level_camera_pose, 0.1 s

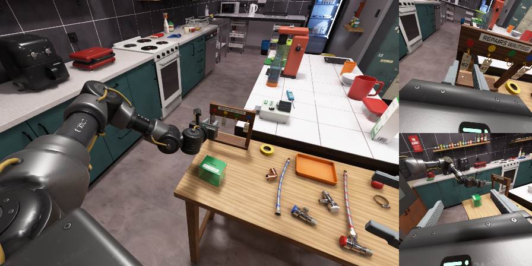R 320 296 177, -78 7 63, 62 -7 78, 110. L 54 469 660, 39 24 89, 91 0 -40, 33. Camera 615, 0 63 78, 100 0 0
R580574294422507563562493578110 L513617415539524589591500460033

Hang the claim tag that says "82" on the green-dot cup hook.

L515619418540520590591499460033
